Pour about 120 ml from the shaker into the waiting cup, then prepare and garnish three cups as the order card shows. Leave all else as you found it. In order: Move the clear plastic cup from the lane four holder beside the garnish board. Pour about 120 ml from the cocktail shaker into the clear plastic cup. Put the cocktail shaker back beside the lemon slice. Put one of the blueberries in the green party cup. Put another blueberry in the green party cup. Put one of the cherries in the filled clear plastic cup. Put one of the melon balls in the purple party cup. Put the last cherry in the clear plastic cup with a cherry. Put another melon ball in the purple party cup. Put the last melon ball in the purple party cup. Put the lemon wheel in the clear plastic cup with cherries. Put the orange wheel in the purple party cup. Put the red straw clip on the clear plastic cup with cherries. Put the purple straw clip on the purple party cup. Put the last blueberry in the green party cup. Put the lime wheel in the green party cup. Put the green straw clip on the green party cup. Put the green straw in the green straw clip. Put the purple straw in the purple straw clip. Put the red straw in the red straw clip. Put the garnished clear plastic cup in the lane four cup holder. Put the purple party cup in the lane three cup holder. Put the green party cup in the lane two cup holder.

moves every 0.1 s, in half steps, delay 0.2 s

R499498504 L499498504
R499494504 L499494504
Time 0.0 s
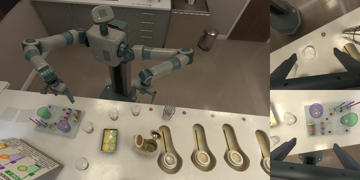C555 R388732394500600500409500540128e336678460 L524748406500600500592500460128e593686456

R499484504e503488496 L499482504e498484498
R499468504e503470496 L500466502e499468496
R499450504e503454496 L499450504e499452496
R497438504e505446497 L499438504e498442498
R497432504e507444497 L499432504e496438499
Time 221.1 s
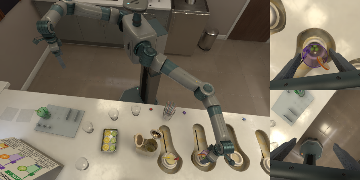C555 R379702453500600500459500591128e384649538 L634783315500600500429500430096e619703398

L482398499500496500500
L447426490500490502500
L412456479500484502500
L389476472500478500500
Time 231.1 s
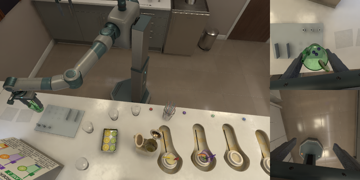C555 R348702609500600500536500593128e412649665 L331749388500600500400500509074e415687404

L504470503500526500500
hold
L504490501500506500500
L504496501
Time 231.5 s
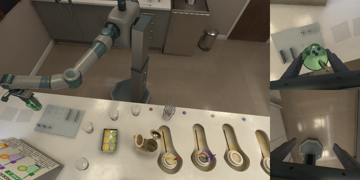C555 R348702609500600500536500593128e412649665 L331744388500600500404500527074e415686404

hold
hold
B498500502
B493502508
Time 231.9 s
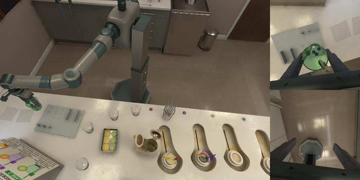C555 R348702609500600500536500593128e412649665 L331744388500600500404500528074e415686404

B485504518
B477506527
B470507536
B463509545
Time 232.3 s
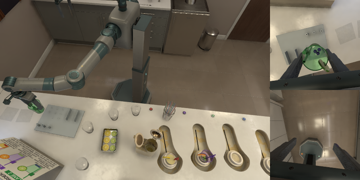C555 R350703599501600500531500595128e411648657 L344744377501600500403501523074e427686397

B456510553
B450511560
B445511566
B441512571
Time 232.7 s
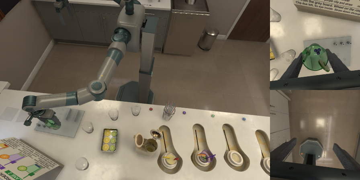C555 R361702565500600500516500599128e412648633 L390744345500600500400500507074e469686378

B438512575
B435513579
B433513581
B433513581
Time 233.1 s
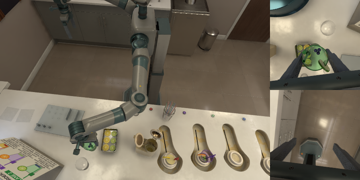C555 R386702521500600500494500600128e420648599 L463744313500600500401500485074e532686364

B433513581
B435513579
B437513576
B440512572
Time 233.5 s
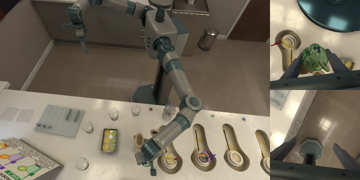C555 R423702482500600500470500595128e437649566 L548744299500600500408500461074e603686364

B444511568
B450511562
B455510555
B461509547
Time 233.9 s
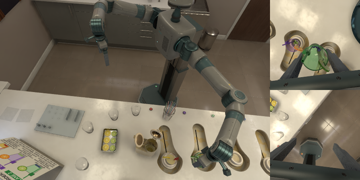C555 R461702456500600500451500587128e457649541 L621744303500600500418500443074e661686378

B468507538
B476506529
B484504520
B492502511
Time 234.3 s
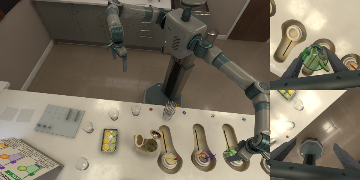C555 R485702445500600500441500580128e471649529 L662744312499600500425500434074e693686391

hold
hold
hold
hold
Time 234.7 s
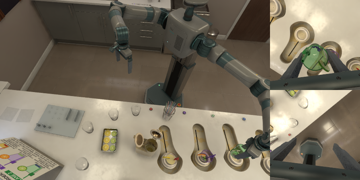C555 R488703443500600500439500579128e473649527 L668744314500600500427500432074e697686394

hold
hold
hold
hold
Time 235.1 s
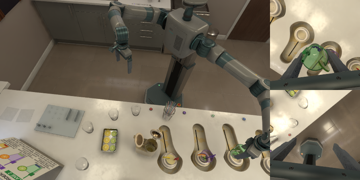C555 R489702444500600500439500579128e473649527 L669744314500600500427500432074e698686394

hold
hold
hold
hold
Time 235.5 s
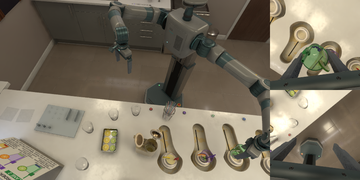C555 R488703443500600500439500579128e473649527 L668744314500600500427500432074e697686394

R501498504 L505504507
L510516512
L522536521500498500500
L535552529
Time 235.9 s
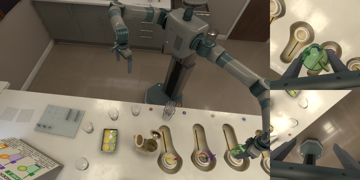C555 R488702444500600500439500579128e473649527 L669745314500600500427500432074e698687394

L548568538500496500500
L553580543500496500500
L557586544500494500500
L555586543
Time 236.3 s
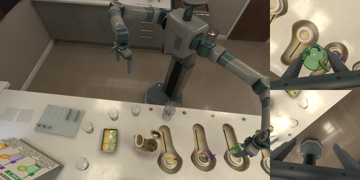C555 R488702444500600500439500579128e473649527 L676757320500600500428501431074e705687400

L549580542500496502500
L544568537498496502500e526504523
L533550529e519506518
L523532519
